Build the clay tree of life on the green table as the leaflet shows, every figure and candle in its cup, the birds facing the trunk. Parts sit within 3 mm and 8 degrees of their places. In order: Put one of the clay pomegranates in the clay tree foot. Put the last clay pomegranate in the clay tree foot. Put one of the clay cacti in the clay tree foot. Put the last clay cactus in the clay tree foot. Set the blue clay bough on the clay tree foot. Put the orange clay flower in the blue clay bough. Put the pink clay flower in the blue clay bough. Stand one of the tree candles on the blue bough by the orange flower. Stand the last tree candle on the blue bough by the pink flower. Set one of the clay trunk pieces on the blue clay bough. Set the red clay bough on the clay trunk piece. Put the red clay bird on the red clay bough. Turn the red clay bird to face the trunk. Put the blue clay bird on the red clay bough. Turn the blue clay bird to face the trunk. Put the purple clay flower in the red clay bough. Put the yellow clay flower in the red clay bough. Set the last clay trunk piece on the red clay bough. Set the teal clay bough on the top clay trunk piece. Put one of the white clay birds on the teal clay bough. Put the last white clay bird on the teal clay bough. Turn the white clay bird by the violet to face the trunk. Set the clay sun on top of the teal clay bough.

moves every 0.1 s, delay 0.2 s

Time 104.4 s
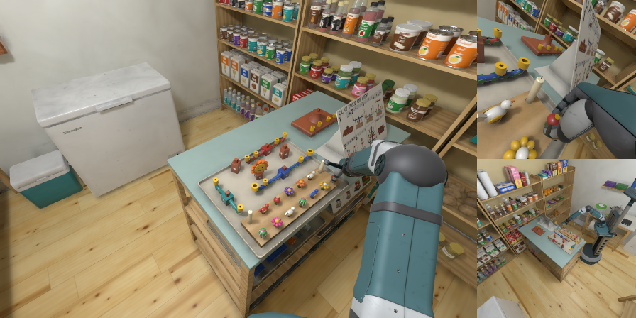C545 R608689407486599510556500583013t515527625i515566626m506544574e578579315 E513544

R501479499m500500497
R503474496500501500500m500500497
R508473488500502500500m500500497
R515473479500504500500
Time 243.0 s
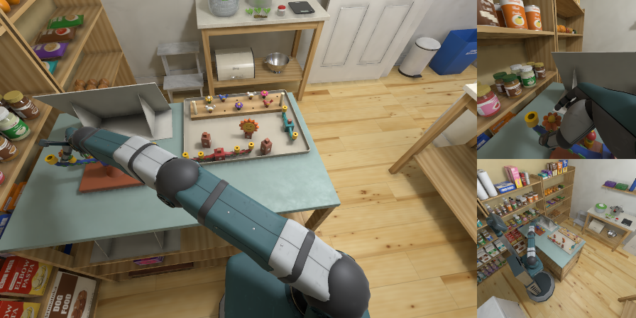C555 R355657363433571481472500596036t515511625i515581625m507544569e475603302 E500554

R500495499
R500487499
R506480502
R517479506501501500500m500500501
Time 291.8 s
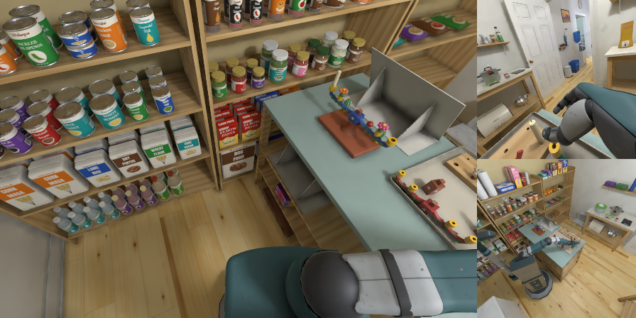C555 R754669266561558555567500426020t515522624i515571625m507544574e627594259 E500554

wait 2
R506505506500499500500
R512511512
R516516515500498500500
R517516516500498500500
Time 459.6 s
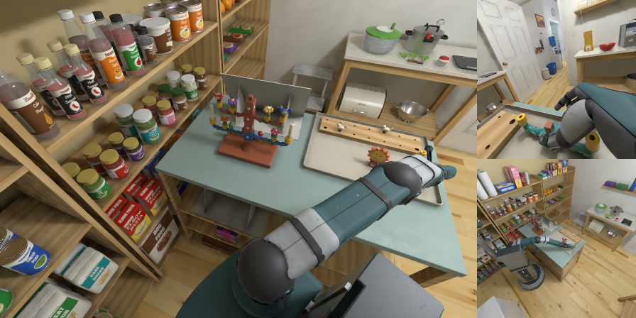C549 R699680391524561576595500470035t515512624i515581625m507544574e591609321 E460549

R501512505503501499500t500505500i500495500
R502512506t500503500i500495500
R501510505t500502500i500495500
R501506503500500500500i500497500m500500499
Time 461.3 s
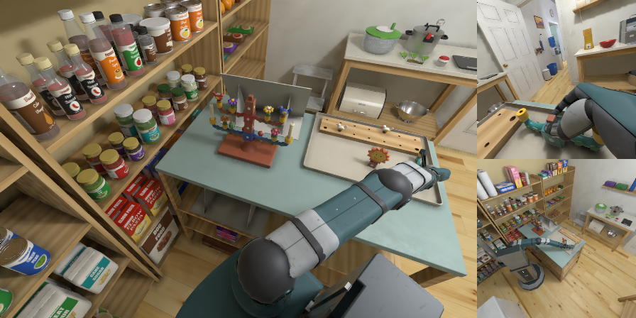C549 R700686394525558578595500470007t515531624i515563625m506544574e591617322 E460549

Rt500502499i500498499
Rt501506498i501495498m500500498
Rt501510498i501494498m500500497
R500499500t501509498
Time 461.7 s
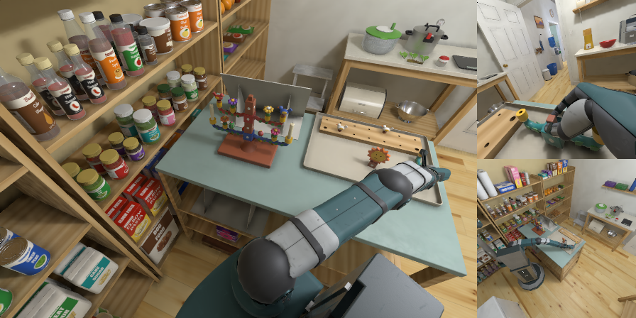C549 R700686394525558578595500470005t515531625i516560626m506544574e591617322 E460549

R500493500m500500497
R500486500t501507498i501493498m500500497
R500477500t501506498m500500497
R498472499
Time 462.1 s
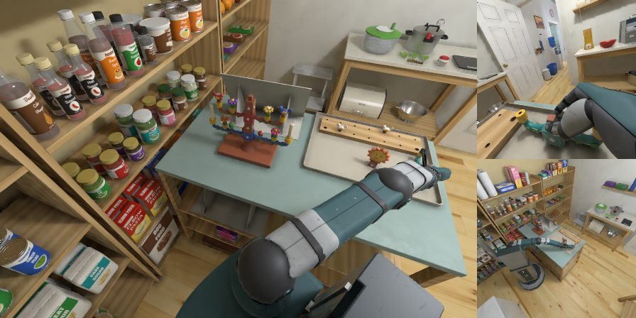C549 R700685394525558578595500470004t515533624i516560626m507544571e591616322 E460549

R491468496m500500497
R480468492
R467473487500499500500
R457481484m500500497
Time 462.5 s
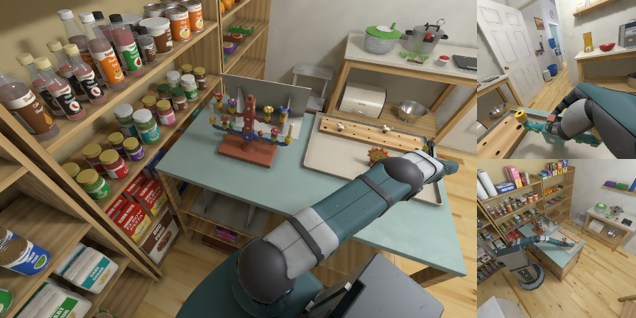C549 R697673393525557578595500470004t515533624i516560626m507544568e590606321 E460549

R452489482
R451494481499499501500
R450497481499498501500
R449498482
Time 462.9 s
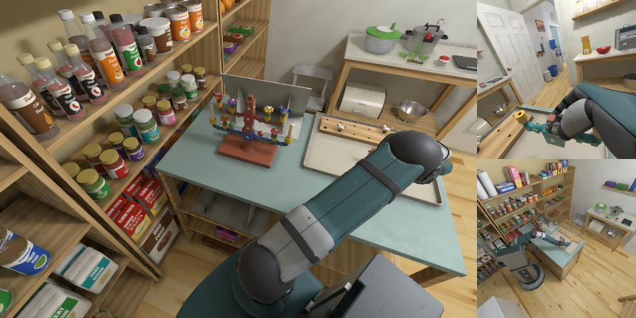C549 R680666385524557578596500471004t515533624i516560626m507544565e582584318 E460549

R449498482
R449499482500498500500
R448499483500498500500
R448499484500498501500
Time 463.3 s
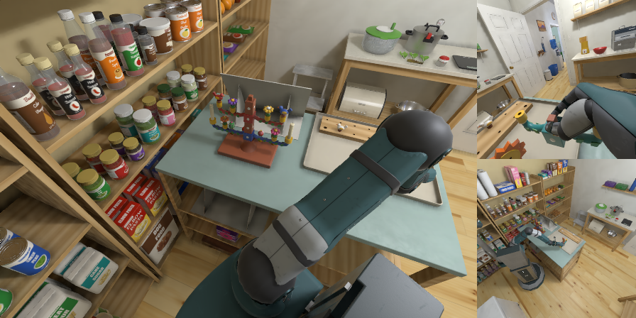C549 R662665378523558578596500472004t515533624i516560626m507544564e574569314 E460549

R448499486500497501500
R447499489500496500500
R447498497500495500500
R448497505500493501500
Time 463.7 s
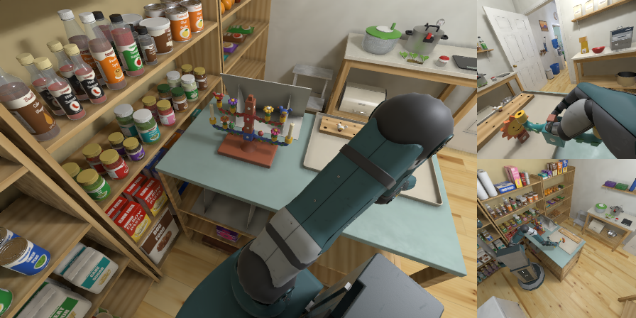C549 R638664369520558579597500475004t514533624i516560626m507544564e565560310 E460549

R455498517500492501500
R464500526500491500500
R474506526500492500500t503506499m500501499
R483511519500495500500
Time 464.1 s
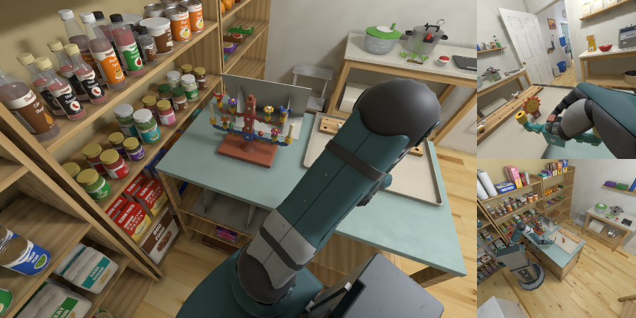C549 R620663371514558581599500483004t514533624i516560626m507544564e557555311 E460549

R491512510500497500500
R496510504
R499505501
R499502500
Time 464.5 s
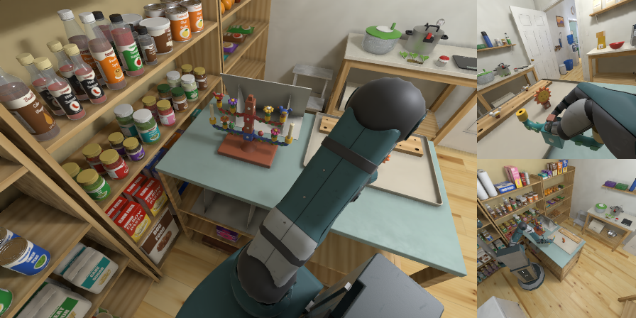C549 R612668379507558581600500491004t516533624i516560625m507545564e557557316 E460549

hold
hold
B500500501
B496500505
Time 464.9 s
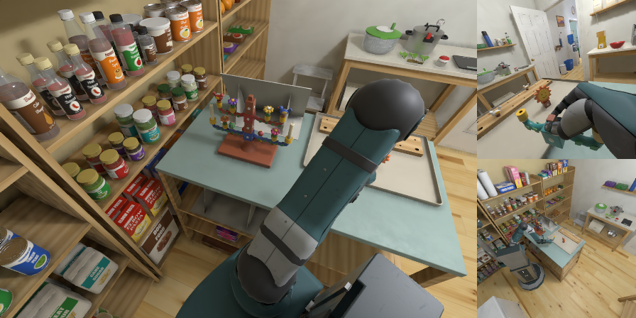C549 R612669379507558581600500492004t516533625i516560626m507545563e558558317 E460549

B490500514
B482500524
B475499534
R500499500t501507498 B468499544
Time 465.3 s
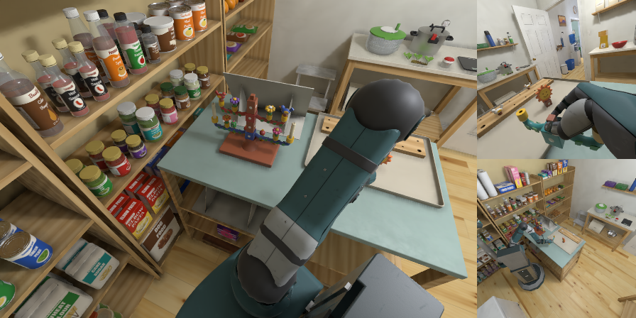C549 R612669379507558581600500492004t516533625i516560626m507545563e558558317 E460549

B463498552
B457498560
R499500500 B452497566
B447497572
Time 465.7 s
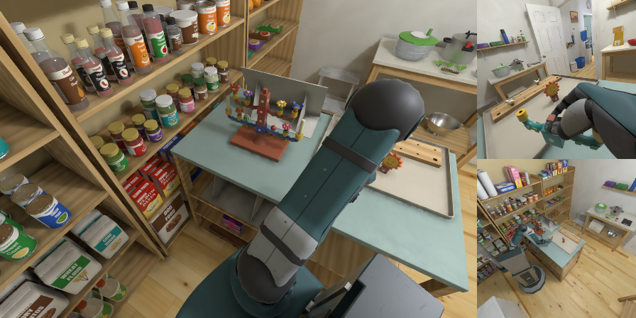C549 R612669379507558581600500492004t516533624i516560626m507545563e558558316 E460549

B444496576
B442496579
B440495581
B439495582
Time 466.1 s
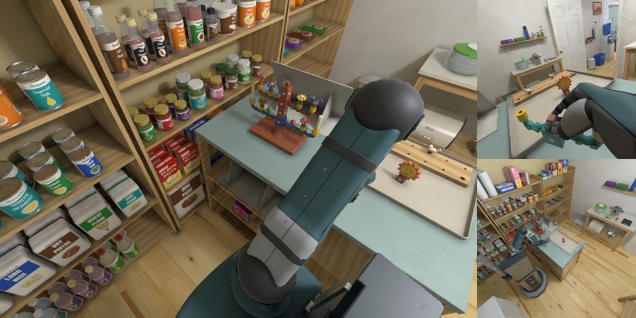C549 R612669379507558581600500492004t516533624i516560626m507545563e557558318 E460549

R500499501 B440495581
B442496578
R499500501500500500500 B444496576
B447496573
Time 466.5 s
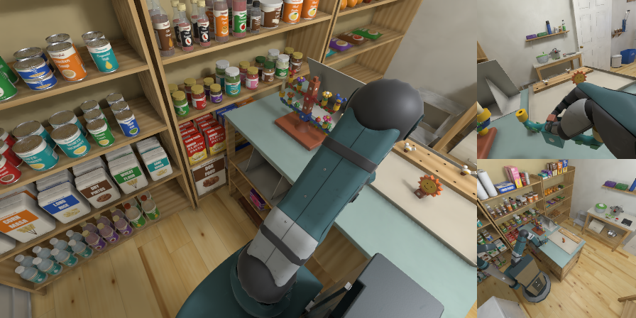C549 R612669379507558581600500492004t515533624i516560626m507545563e558558317 E460549

R500500500 B451496567
B455497559
B461498551
R500499500 B467498543
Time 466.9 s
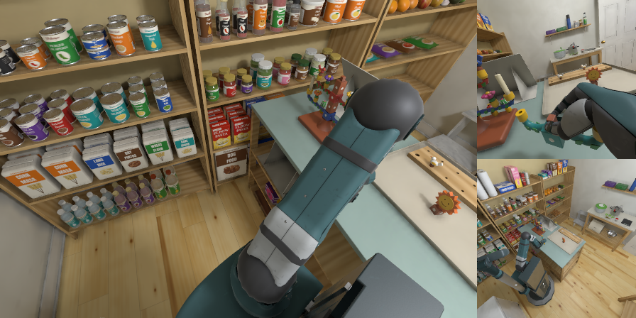C549 R612669379507558581600500492004t516533624i516560626m507545563e557558318 E460549

R500499500 B474498535
B481499525
R500500500 B489499514
R500500500
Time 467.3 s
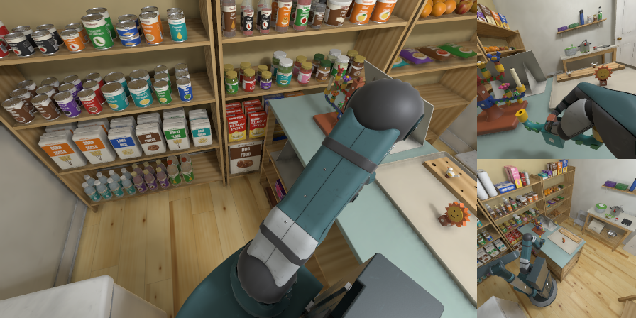C549 R612669379507558581600500492004t515533624i516560626m507545563e557558317 E460549

B500499500
B501499494
B500499487
B500499480
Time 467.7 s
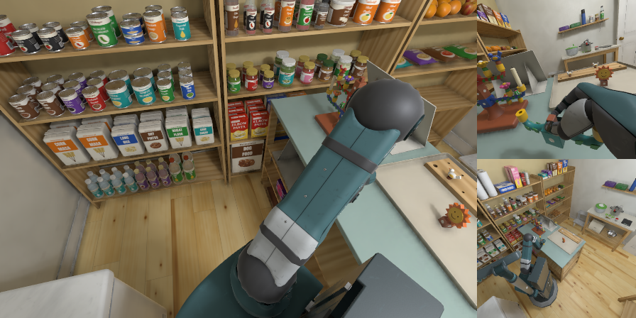C549 R612669379507558581600500492004t516533624i516560626m507545563e558558317 E460549

R501499499 B500499473
B500499467
R500499500500500500500 B500499462
R500500500 B500499456
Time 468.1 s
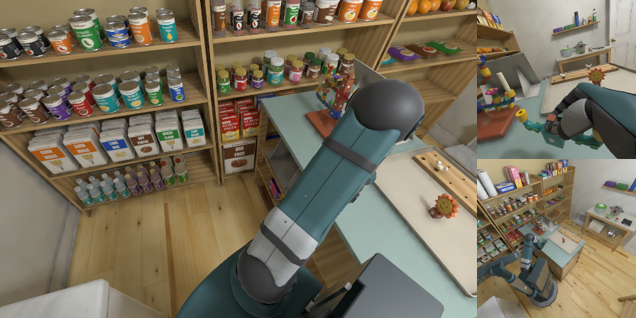C549 R612669379507558581600500491004t515533624i516560626m507545563e557558317 E460549

R500500500 B500499451
B500499445
B499499441
R500499499 B499499437
